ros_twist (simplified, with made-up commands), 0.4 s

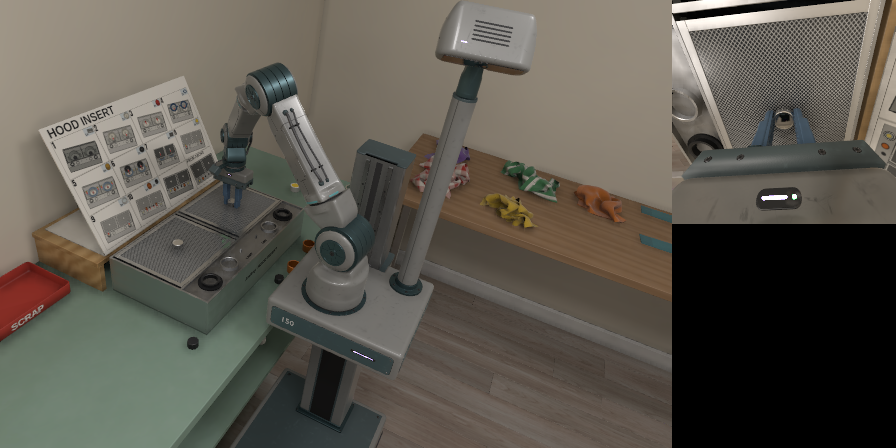R -155 -442 967, 1 1 -100, 0 -100 -1, 27. Base. Camera 989 264 1834, -79 -25 -56, -40 90 16

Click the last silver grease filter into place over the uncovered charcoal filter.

twist: {linear: {x: 0.000, y: 0.000, z: -0.019}, angular: {x: 0.00, y: 0.00, z: 0.00}}
gripper: {position: 0.017}
cmd_vel: {linear: {x: 0.000, y: 0.000}, angular: {z: 0.000}}
